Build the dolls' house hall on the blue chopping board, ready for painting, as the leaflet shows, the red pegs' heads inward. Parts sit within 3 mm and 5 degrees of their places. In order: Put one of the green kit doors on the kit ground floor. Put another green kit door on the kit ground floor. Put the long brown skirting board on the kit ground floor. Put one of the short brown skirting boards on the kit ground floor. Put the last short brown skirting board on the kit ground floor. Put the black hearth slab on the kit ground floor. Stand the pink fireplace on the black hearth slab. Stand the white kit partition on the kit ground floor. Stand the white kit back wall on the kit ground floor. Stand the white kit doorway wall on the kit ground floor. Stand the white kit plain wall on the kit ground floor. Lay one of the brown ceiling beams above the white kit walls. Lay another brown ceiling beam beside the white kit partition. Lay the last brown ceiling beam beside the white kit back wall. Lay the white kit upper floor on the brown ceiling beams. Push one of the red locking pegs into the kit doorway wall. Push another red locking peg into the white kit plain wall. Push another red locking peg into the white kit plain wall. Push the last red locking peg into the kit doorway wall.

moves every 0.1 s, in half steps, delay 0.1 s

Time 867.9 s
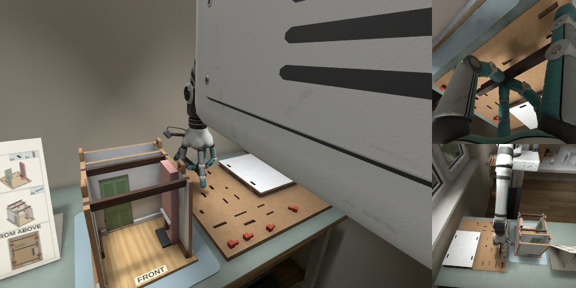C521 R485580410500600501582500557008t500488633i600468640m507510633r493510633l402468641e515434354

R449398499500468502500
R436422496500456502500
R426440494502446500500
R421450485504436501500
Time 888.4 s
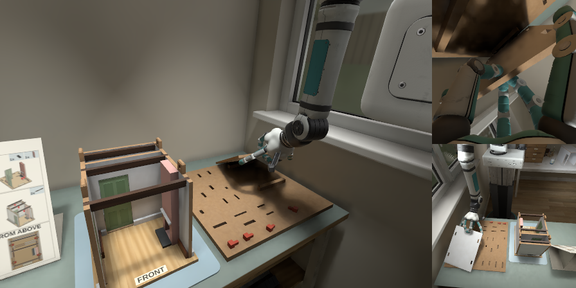C521 R545574434477561575482421559004t500485644i598469640m506505644r495505645l400468640e564433370

R486440548t500514492i498500502m490490491r510488490l503501502
R488446549i497501501m489489491r511487489
R488450549t500514491m489488489r512486487l502501501
R489456541502500500500t500514491i498501501m488487488r513485486l502501501
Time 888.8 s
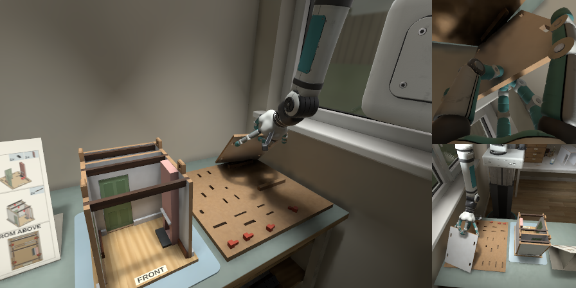C521 R542563444477562575482422559004t500486643i596469642m506505645r495505646l403468641e564427367

R489458531t500515491i499500501m488486487r513484485l502501501
R487448518i498500501m487485486l503501501
R485432507t500515491i497501501m487484486r514482484l503501502
R483420493i497501501m486484485r514481483l504501502
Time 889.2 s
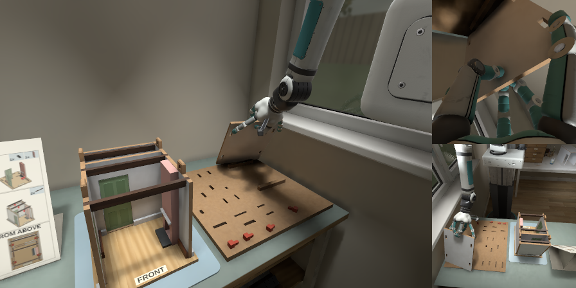C521 R538552451477562575482421559004t500487643i593470643m506506645r495506646l406470643e563418363

R478412484502498500500t500515491i498501501m485483484r514480482
R470412475502496500500t500514492m485482483r515479481
R463416469500494500500m485480482r515479480l502501501
R455422464500490500500
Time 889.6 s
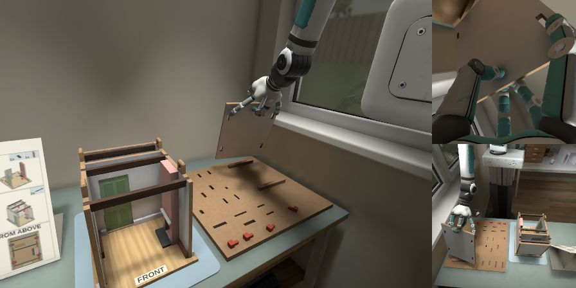C521 R534536448476562575481421559004t500488642i590471644m506507646r495507646l409470644e563408355

R450426459502488500500
R447430454502488500500t500513493i499500501m485481481r516479479
R443434452500488500500
R440440449500486502500
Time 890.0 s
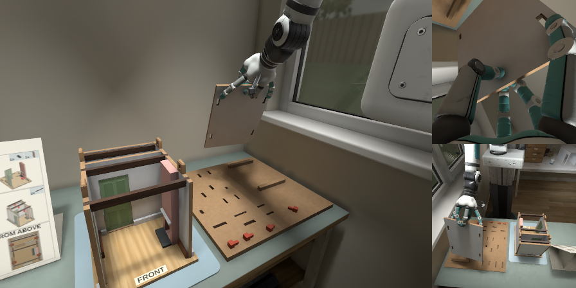C521 R522521440471562573476422557004t500487642i590471645m506507646r495507646l410471645e562396342

R438446445502486502500
R436448444502488500500t500512494m485480481r516478479
R433452444500490500500
R431458441500490500500
